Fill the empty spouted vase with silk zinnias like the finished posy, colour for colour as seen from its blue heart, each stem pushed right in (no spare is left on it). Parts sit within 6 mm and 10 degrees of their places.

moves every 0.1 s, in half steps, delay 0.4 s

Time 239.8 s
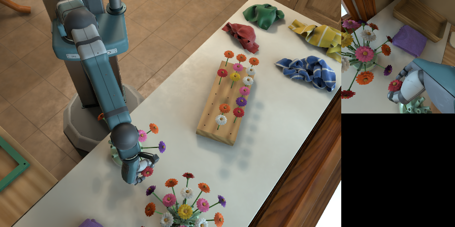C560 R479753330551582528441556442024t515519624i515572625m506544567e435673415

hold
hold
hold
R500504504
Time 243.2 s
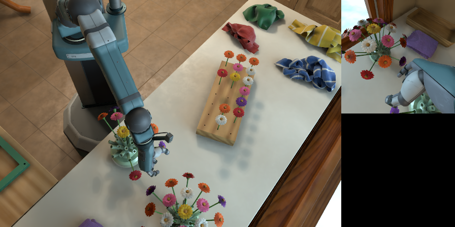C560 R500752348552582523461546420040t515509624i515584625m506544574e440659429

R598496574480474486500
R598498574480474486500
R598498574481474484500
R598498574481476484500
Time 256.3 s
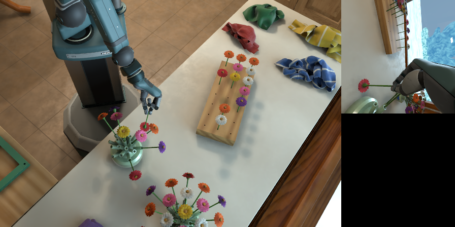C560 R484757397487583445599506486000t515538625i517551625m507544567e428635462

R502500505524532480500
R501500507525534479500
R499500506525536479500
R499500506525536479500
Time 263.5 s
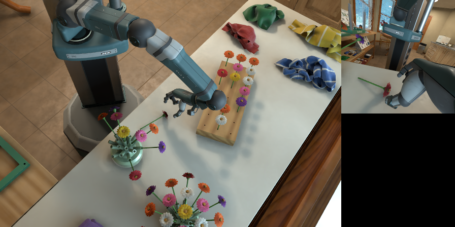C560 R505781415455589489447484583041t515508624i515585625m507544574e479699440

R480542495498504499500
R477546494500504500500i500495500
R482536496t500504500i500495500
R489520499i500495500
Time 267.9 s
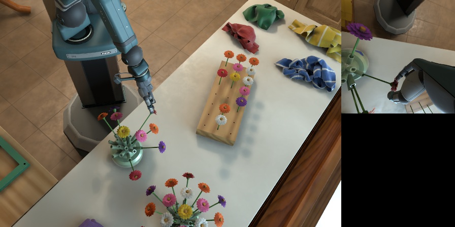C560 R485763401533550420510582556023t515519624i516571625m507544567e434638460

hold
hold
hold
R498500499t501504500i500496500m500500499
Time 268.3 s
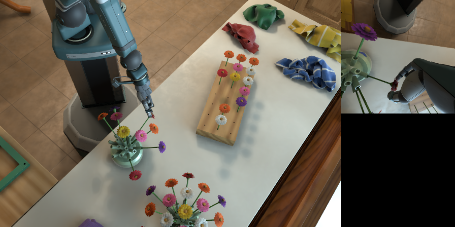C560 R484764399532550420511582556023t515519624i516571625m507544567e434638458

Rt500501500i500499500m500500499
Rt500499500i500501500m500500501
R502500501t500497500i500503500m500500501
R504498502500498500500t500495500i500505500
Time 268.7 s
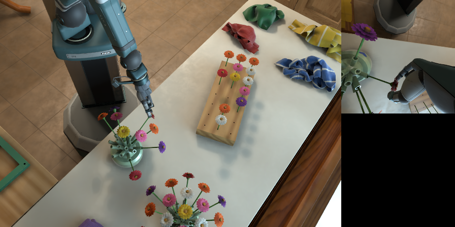C560 R484764399532550420511582556023t515519624i516571625m507544567e434638458

R505494504t500490500i500512500m500500503
R513486515500494500500t500493500i500510500m500500505
R524480529501492498500m500500505
R546476543502494492500m500500504
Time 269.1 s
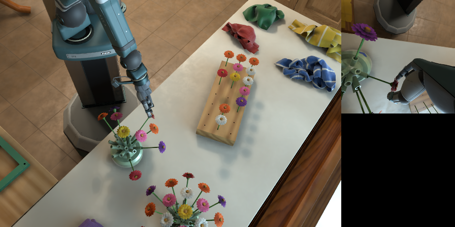C560 R485764399532550420511582556028t515517624i515575626m507544567e434638458

R566474553502500486500
R584476561506508477500
R595480566510514469500
R601482569514518465500
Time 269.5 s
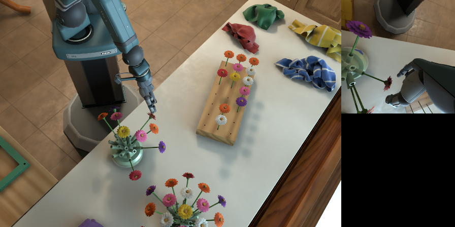C560 R490761405536550421511582556039t515510624i515584626m507544573e433637462

R602484569519520465500
R602484569521522464500
R602484569524522463500
R603484572528522462500
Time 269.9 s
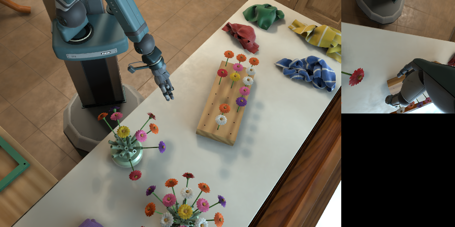C560 R509756417538547421532574559040t515509624i515584626m507544574e437637467

R603486572531522461500
R602488569535522463500
R601490567536520464500
R600496566538518465500
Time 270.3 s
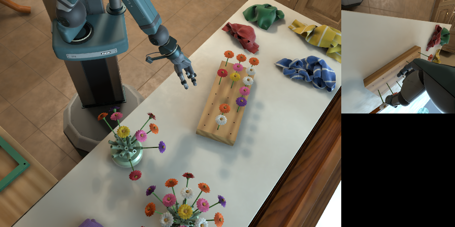C560 R530752430538551423559551563040t515509624i515584626m507544574e444639471

R590506562537516468500
R565518545528512478500
R538526528517506486500
R516520514
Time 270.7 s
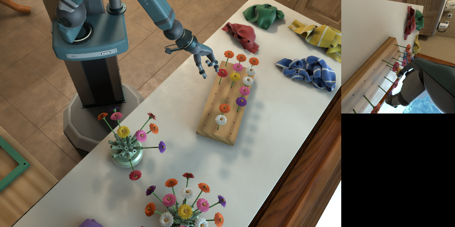C560 R551751443541560431577518561040t515509624i515584626m507544574e453644473

hold
hold
R499500502
R500502500t500505500i499496500
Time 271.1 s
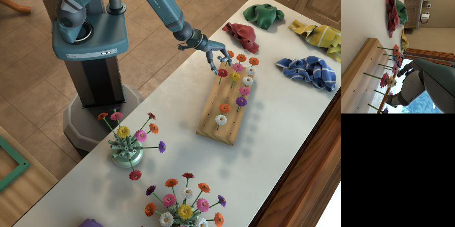C560 R560755450544564437582500557040t515509624i515584626m507544574e461649474

R500516500
R500530500t500505500i500496500
R500536500t500504500i500495500
R500530500t500503500i500495500
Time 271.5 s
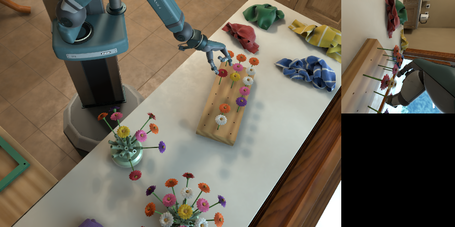C560 R560755450544564437582500558039t515510624i515584626m507544574e461649474

R499516502t500503500i500495500
R499506502t500504500i500494500
Ri500494500
Rt501500500i500498500
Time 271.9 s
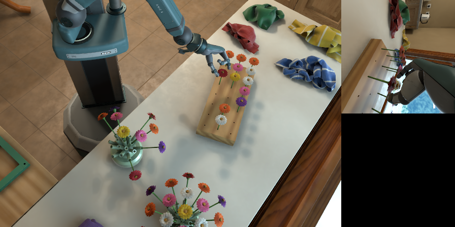C560 R560762450544564437582500558030t515516624i515578626m507544574e465653473

Rt501504499i501495499m500500499
R498496499t501505499m500500497
R498482499t500507499i501494499
R500464500m500500497
R500442500m500500497
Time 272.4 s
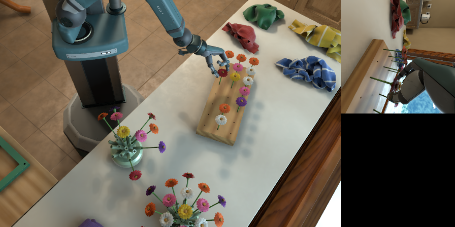C560 R560763450544564437582500558027t515517624i515574626m507544574e465653473

R495428496503502499500m500500497
R477432483509510500500m500500497
R453444467517518501500
R429456449528530502500
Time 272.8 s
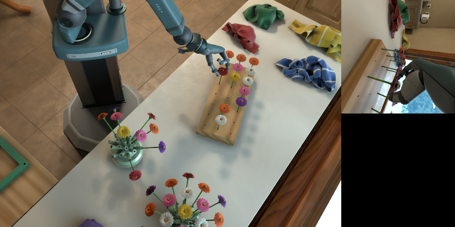C560 R560758450544564437582500558025t515518624i515573625m507544570e461650474

R409464434535540501500
R398468424539548501500
R396472421539550501500
R396474421538552500500
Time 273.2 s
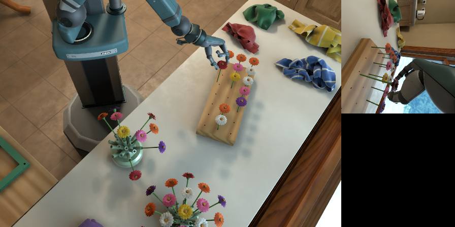C560 R554745446538570439587496550024t515519624i515572625m507544567e449641474

R396476419538554500500
R395476418537556497500
R393476417535558496500
R391478416535560496500
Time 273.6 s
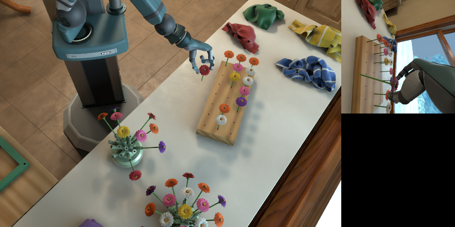C560 R532739432520585452598486515024t515519624i515572625m507544567e433634473

R392480415535562496500
R390480414534564494500
R387482415532566493500
R385486416530568492500
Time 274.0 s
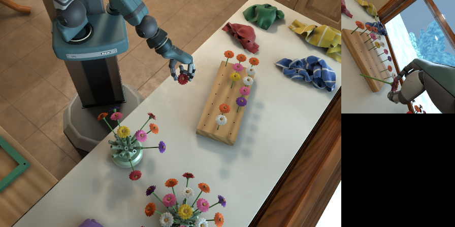C560 R510734417506595471595485471023t515519624i515572625m507544567e420631475

R384490418530568492500
R381496419529568494500
R379502424529568494500
R376512429528568493500
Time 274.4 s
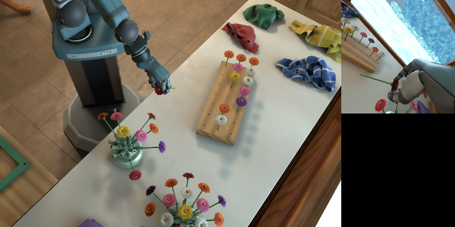C560 R488730402503600493570493429023t515520624i515572625m507544567e413630477

R375524438529568494500
R371538449531566495500
R371548460530564496500
R372562476532560497500t501505500i500495499m500500499
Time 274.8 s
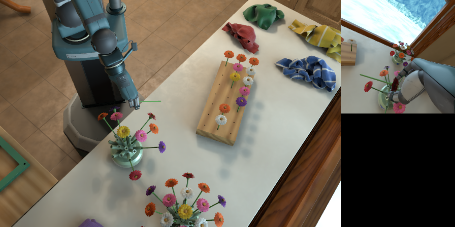C560 R465730388511599512528509404023t515520624i515572625m507544567e412630474

R379572490534556498500
R385576502533552500500
R394576510531546499500
R415564516525536498500
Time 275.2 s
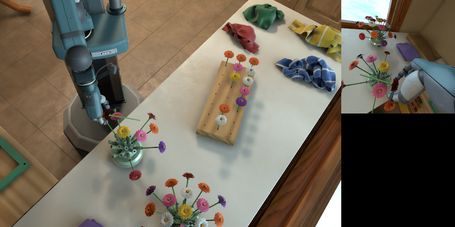C560 R441738380525593526482530406023t515520624i515572625m507544567e412632464

R440546512518526499500
R468524507
R488510503503504499500
hold
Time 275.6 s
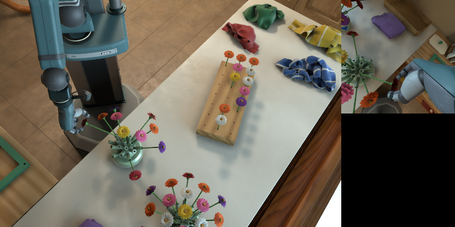C560 R420753382537586536452551428023t515520624i515571625m507544566e408636452

R498500499500500500500
hold
hold
R506504496497496501500
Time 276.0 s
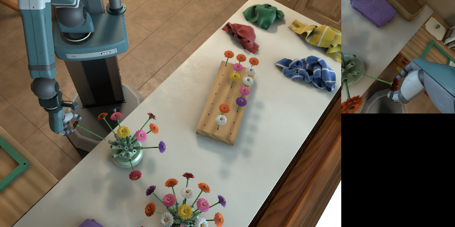C560 R415757383540584537447555435023t515520624i515571625m507544566e407637449

R512510492494492499500
R518512491496490500500
R520514490498492499500
R526518486500492500500
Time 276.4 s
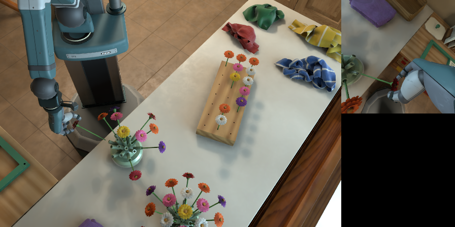C560 R415757383540584537447554435023t515520624i515571625m507544566e407637449

R531520486500492500500
R531520486500492500500
R526516488498494499500
R517508492
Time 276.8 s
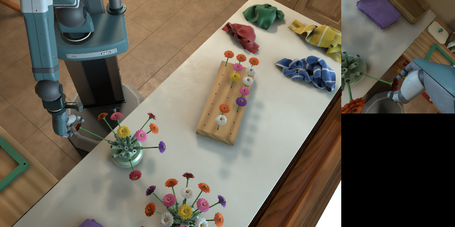C560 R418760381537585538451553430023t515520624i515571625m507544566e409639445

hold
R500500500
hold
hold
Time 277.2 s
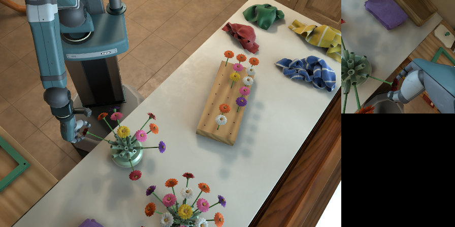C560 R424764378535585540455552428023t515520624i515571625m507544566e411641442

hold
R502500501t500502500i500498500
Rt499500500i500499500
R500500500t500498500i500502500
Rt500496500i500504500
R496498500t500490500i500512500m500500502
R491494500500502500500i500511500m500500505
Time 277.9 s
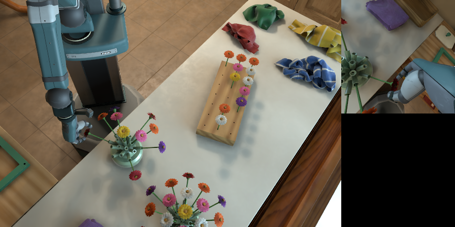C560 R425764378535585539455552428023t515519624i515572625m507544566e411641441

R478488505500506500500m500500506
R468478512500508500500m500500505
R482462525497498501500m499500503
R507448538493486501500m499500502
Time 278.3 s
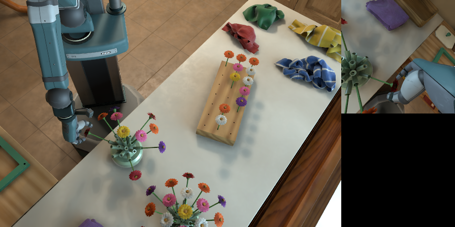C560 R424764378535585539455552428034t515513625i515580625m507544567e410641442

R541438554488472501500t500501500
R567434564484458501500m500500501
R587438569483448503500
R598448570484444501500
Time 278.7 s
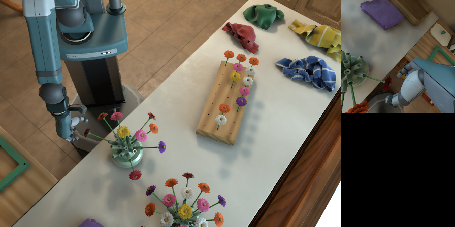C560 R420758381536586537454551427040t515509624i515584625m506544573e409636451

R607460569486442502500
R614468568486438502500
R618476568486436502500
R621484567487436500500
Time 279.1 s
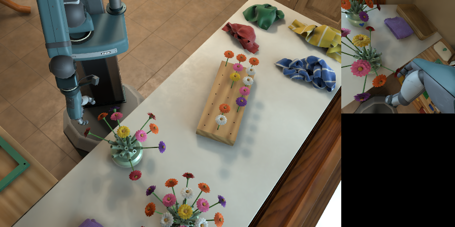C560 R434745395522591536479541411039t515509624i515584625m506543574e410630472

R625490569487436500500
R626494570486438498500
R626500570486440498500
R625502569487440499500
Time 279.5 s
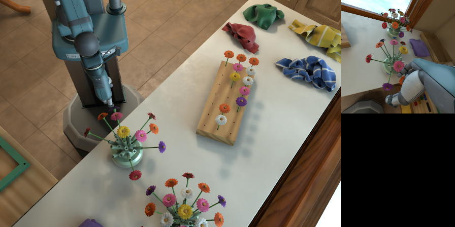C560 R455739408505595532520530407039t515510624i515584625m506543574e409630481

R626504567487442499500
R625508569486446496500
R625510569486448496500
R623510568486450496500
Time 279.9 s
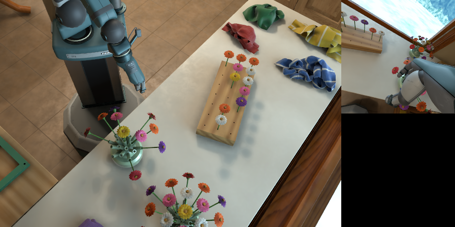C560 R478738420493597521559521422039t515510624i515584625m506543574e412630480

R621512567486452496500
R621512567486454496500
R619514566487456494500
R617516565485458493500
